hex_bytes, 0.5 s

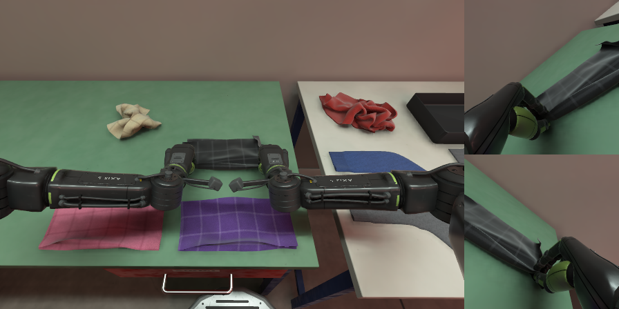R 93 555 398, -1 92 39, 0 -39 92, 0, tips 14 39 124, 22 53 126, 4 54 125, -13 52 122, -29 55 110. L -126 558 403, -1 92 38, 1 38 -92, 0, tips 16 -37 124, 22 -51 126, 4 -51 125, -13 -53 122, -29 -54 110. Base. Head 0 52. Camera 1402, 0 78 62, 100 0 0

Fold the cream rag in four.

8037387CEAAB8037FA84A7F972880A7F38B57F480488F7FA8128A27F28198A47EA8018D37D054D7F88048497FC8C47FE7F57437E980E7437F28157637F081A7387E7800800800800800
